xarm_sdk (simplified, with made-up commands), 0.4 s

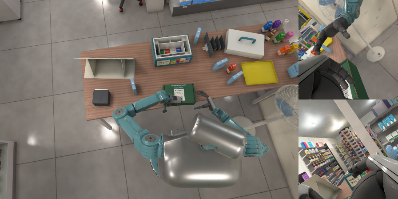R 379 -89 972, 11 99 -12, 97 -8 22, 96, tips 15 -11 123, 21 105 125, 4 105 126. L 367 60 924, 0 0 -100, -23 97 0, 33, tips 15 -23 124, 21 -71 125, 4 -70 126. Base. Camera -19 250 2278, 30 0 -96, 0 -100 0
right.set_servo_cartesian([379.0, -88.5, 971.6, 118.9, -75.2, 145.3])
right.set_gripper_position(850)
right.move_thumb(15.2, -11.2, 123.3)
right.move_index(21.0, 104.8, 124.5)
right.move_middle(3.9, 105.3, 125.7)
left.set_servo_cartesian([367.1, 59.6, 924.4, 179.8, 0.0, -166.8])
left.set_gripper_position(289)
left.move_thumb(14.9, -23.0, 124.3)
left.move_index(21.4, -70.7, 124.9)
left.move_middle(3.9, -70.4, 125.5)
base.move(0.0, 0.0, 0.0)

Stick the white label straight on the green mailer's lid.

right.set_servo_cartesian([381.3, -101.8, 981.9, 118.7, -75.2, 145.4])
right.move_thumb(15.3, -12.5, 123.0)
right.move_index(20.9, 106.1, 123.7)
right.move_middle(4.0, 106.7, 125.6)
left.set_servo_cartesian([341.0, 36.4, 878.4, 179.8, 0.1, -167.8])
left.set_gripper_position(292)
left.move_thumb(14.5, -23.5, 124.4)
left.move_index(21.5, -70.6, 124.9)
left.move_middle(3.5, -71.2, 125.0)
base.move(-0.1, 0.2, 0.0)
